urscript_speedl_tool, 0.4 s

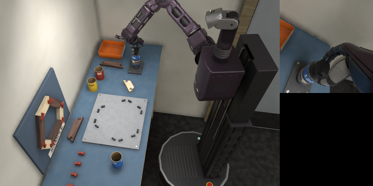R -28 1007 1197, 0 100 0, 49 0 87, 43, tips 12 11 104, 20 67 105, 5 67 105, -8 34 55, -18 32 50. Base. Camera 1165, 0 77 64, 100 0 0

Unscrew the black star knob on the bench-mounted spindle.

speedl(in_tool([0.000, -0.001, 0.001, 0.00, 0.00, -0.28]), a=5)
rq_move(192)
set_thumb([0.001, 0.005, 0.000])
set_index([-0.001, -0.024, 0.000])
set_middle([0.000, -0.021, 0.000])
set_ring([0.000, 0.000, 0.000])
set_little([0.000, 0.000, 0.000])
set_base([0.000, 0.000, 0.000])
